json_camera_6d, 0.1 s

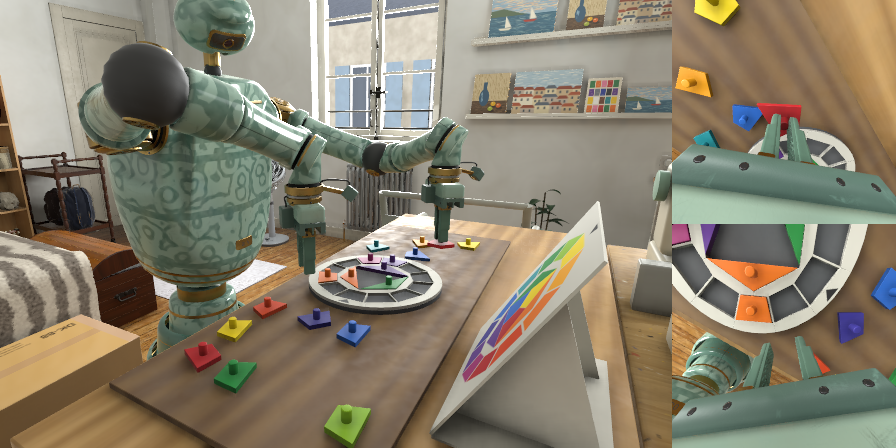R -55 75 761, 1 96 27, 31 25 -92, 32. L 234 25 896, 1 97 25, 12 25 -96, 11. Base. Camera 1143, -1 -96 -26
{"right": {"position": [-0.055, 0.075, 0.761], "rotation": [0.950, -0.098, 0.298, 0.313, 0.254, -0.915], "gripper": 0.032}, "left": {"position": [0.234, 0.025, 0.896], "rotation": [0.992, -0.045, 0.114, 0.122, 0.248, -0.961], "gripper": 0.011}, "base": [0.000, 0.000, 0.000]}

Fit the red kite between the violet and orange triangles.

{"right": {"position": [-0.092, 0.088, 0.715], "rotation": [0.716, -0.186, 0.673, 0.698, 0.186, -0.692], "gripper": 0.032}, "left": {"position": [0.173, 0.033, 0.871], "rotation": [0.924, -0.096, 0.371, 0.383, 0.238, -0.893], "gripper": 0.000}, "base": [0.000, 0.000, 0.000]}
